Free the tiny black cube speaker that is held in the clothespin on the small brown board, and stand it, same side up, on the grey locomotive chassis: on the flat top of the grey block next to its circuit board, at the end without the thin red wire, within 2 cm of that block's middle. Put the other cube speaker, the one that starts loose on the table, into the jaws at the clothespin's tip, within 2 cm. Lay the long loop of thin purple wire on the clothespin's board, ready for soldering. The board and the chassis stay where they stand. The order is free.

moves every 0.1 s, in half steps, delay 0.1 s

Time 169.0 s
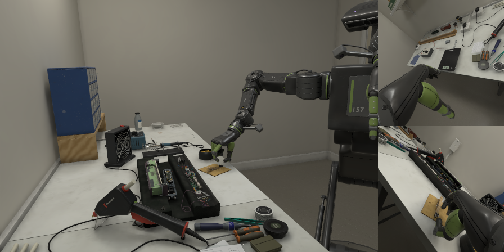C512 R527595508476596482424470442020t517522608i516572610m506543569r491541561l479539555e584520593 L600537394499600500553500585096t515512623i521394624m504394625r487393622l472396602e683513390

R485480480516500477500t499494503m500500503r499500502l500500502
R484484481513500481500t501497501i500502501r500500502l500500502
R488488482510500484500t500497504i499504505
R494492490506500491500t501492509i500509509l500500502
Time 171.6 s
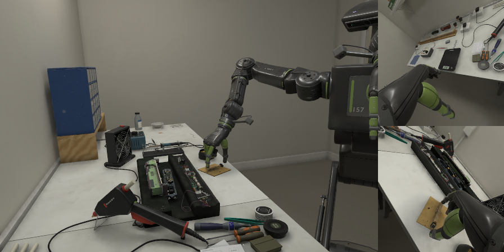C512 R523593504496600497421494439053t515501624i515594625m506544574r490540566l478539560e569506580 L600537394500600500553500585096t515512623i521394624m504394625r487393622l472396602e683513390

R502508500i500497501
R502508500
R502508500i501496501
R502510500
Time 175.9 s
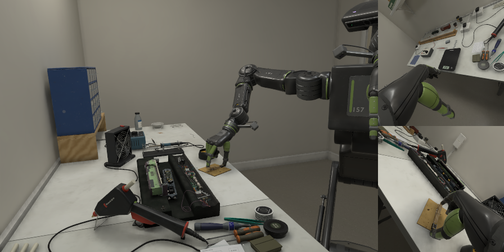C512 R523594504481597485423476441050t515502624i515592626m506544574r490540566l478539560e574514586 L600537394499600500553500585096t515512623i521394624m504394625r487393622l472396602e683513390

hold
hold
Ri500497500
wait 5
R500504500503500495500i501497500
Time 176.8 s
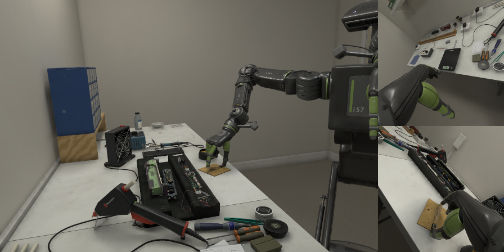C512 R523594503481597485423476441050t515502624i515591625m506544574r490540566l478539560e574514586 L600537394500600500553500585096t515512623i521394624m504394625r487393622l472396602e683513390

R500504500506500493500t501501500i501496500
R500504498506500493500
R500504498506500493500
R500506498506500493500
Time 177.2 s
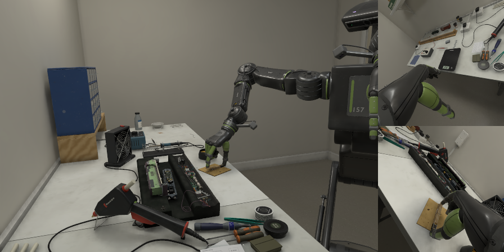C512 R523595503484598488422480440051t515502624i515592625m506544574r490540566l478539560e573513585 L600537394499600500553500585096t515512623i521394624m504394625r487393622l472396602e683513390

Ri500495501
R502504499503500497500i500494501
hold
R502504500
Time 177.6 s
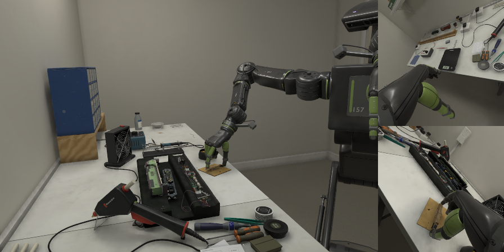C512 R523595503486598490422483440051t515502624i515592625m506544574r490540566l478539560e571512583 L600537394500600500553500585096t515512623i521394624m504394625r487393622l472396602e683513390

Rt500502501i501494501
hold
Rt500503501i501493501
Rt500501500i501495501
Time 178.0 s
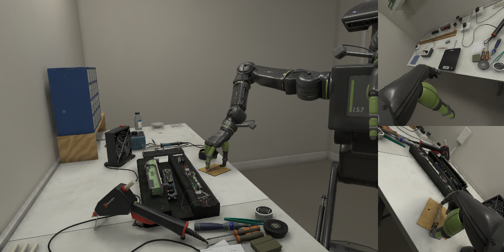C512 R522595503486598490422483440050t515502625i515592625m506544574r490540566l478539560e571512583 L600537394499600500553500585096t515512623i521394624m504394625r487393622l472396602e683513390

Rt500505500i500493500m500500499r500500499l500501499
R502504500503500495500t500510500i500489500m500500497r500500497l501501498
R502504499504500493500t500515500i501483500l501500497
R500506498506500493500t500510500i501488501m500500497r500500497l501500497
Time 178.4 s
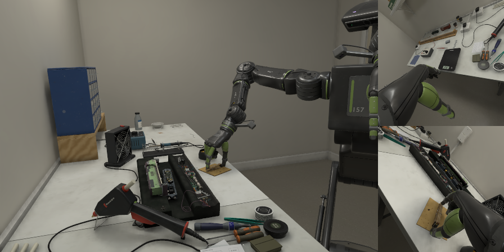C512 R522595503488599490422484440046t515506625i514589625m506544572r490540564l479539558e571511583 L600537394499600500553500585096t515512623i521394624m504394625r487393622l472396602e683513390

R502508499506500493500t500504500i501492500m500500497r500500497
R502508500t501495500i501503500m500500504r500500502l500500502
R502506500503500497500t501494500r500501504l500500502
R502506500t500495499
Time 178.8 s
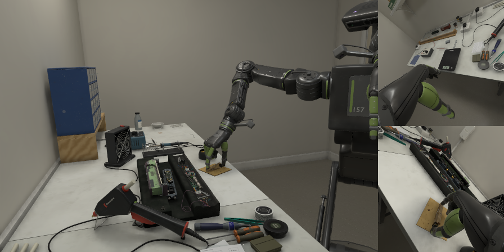C512 R522595503490599493421488439047t515505625i515591625m507543572r490540563l479539557e569510582 L600537394499600500553500585096t515512623i521394624m504394625r487393622l472396602e683513390

Rt500498499r500500502l500500502
Rt500500499
Rt500501500
Rt500503500i500498500
R500506498503500497500t500507501i500493501m500500498r500500499l500500499
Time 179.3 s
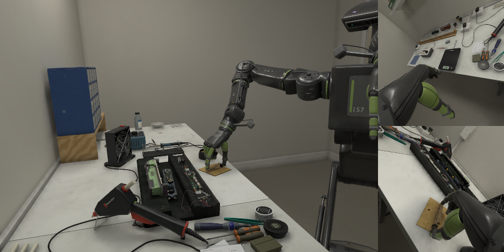C512 R522595503490599493421488439050t515503624i515592625m506544575r490540566l479539560e569510581 L600537394499600500553500585096t515512623i521394624m504394625r487393622l472396602e683513390

R499506498t501511501i501489501m500500497r500500497l500500497
R498506500503500497500t500507500i501492501m500500497l501500497
R500506500m500500497r500500497l501500497
R502506500503500497500m500500497r500500497l501500498
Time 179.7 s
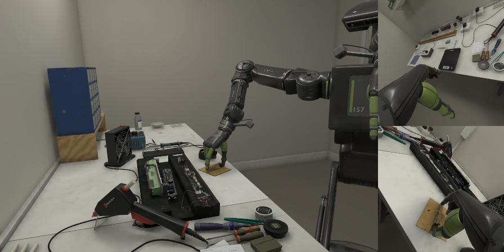C512 R522595503491599493421489439045t515506624i515589626m506544572r491540563l479539557e568510581 L600537394499600500553500585096t515512623i521394624m504394625r487393622l472396602e683513390

Rm500500497l500500498
R502508500t500505500m500500497r499501497l500501498
Rm500500497
Rl500501499
R500506498503500497500r500501499
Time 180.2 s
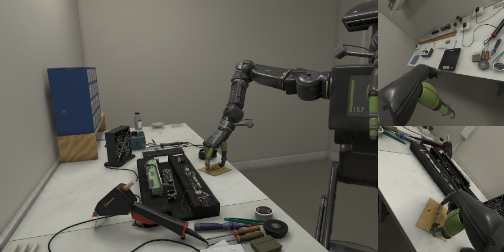C512 R522595503492599494421490439045t515507624i515589626m507544567r490541560l479540554e568509581 L600537394499600500553500585096t515512623i521394624m504394625r487393622l472396602e682513390

R499506498503500495500
Rr500501499
R500508500503500497500
Rm500501499l500500499
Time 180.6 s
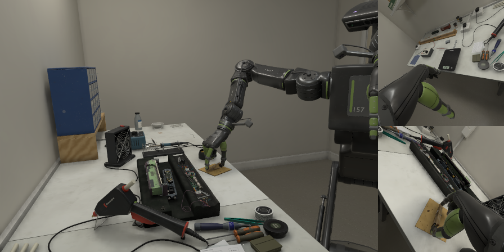C512 R521595502493600494421491439044t515507624i515588626m507544566r490542559l479541554e568509580 L600537394499600500553500585096t515512623i521394624m504394625r487393622l472396602e682513390

hold
hold
R502508500503500497500
R502508500505500495500
